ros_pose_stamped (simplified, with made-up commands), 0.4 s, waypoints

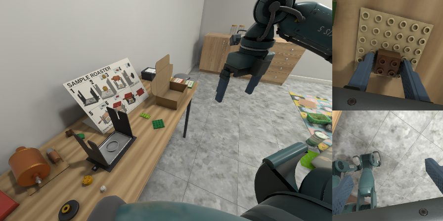R 338 -352 332, 0 0 -100, 0 -100 0, 110. L 238 641 23, -1 1 -100, -74 -68 0, 42. Base. Camera 108 -31 546, 71 -28 -65, -37 -93 0
right_pose: {position: {x: 0.3384, y: -0.3521, z: 0.3316}, orientation: {x: -1.000, y: 0.000, z: -0.001, w: 0.002}}
right_gripper: {position: 0.1100}
left_pose: {position: {x: 0.2379, y: 0.6406, z: 0.0226}, orientation: {x: -0.916, y: 0.402, z: 0.005, w: 0.002}}
left_gripper: {position: 0.0417}
base: {forward: 0.0000, left: 0.0000, turn_left: 0.000}

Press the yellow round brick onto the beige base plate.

right_pose: {position: {x: 0.3385, y: -0.3522, z: 0.3317}, orientation: {x: -1.000, y: 0.000, z: -0.001, w: 0.002}}
left_pose: {position: {x: 0.2379, y: 0.6405, z: 0.0307}, orientation: {x: -0.916, y: 0.402, z: 0.006, w: 0.001}}
base: {forward: -0.0001, left: -0.0001, turn_left: 0.000}
